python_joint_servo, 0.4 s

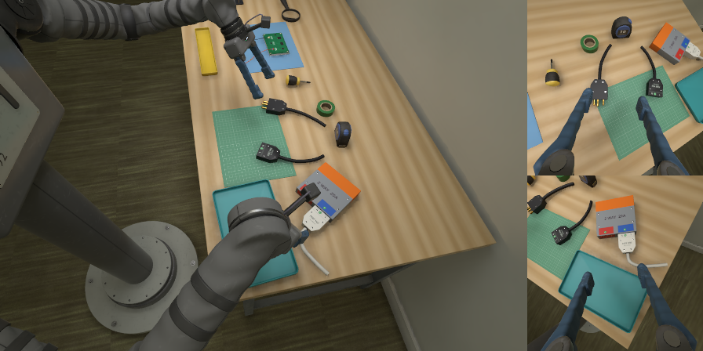R joints 56 30 -51 96 -146 100 -27, 610 -78 939, 26 40 -88, 75 -66 -8, 88. L joints 20 53 -8 111 -148 99 -26, 562 371 935, 49 -25 -83, -35 -93 7, 88. Camera 536 -323 1561, 4 51 -86, 100 0 4
right.servo_j([0.984, 0.526, -0.883, 1.682, -2.549, 1.747, -0.476])
right.gripper.move(0.088)
left.servo_j([0.351, 0.917, -0.133, 1.936, -2.587, 1.722, -0.452])
left.gripper.move(0.088)

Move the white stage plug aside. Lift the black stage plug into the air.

right.servo_j([1.254, 0.186, -1.185, 1.017, -2.505, 1.708, -0.546])
left.servo_j([0.690, 0.900, -0.570, 1.635, -2.650, 1.654, -0.307])
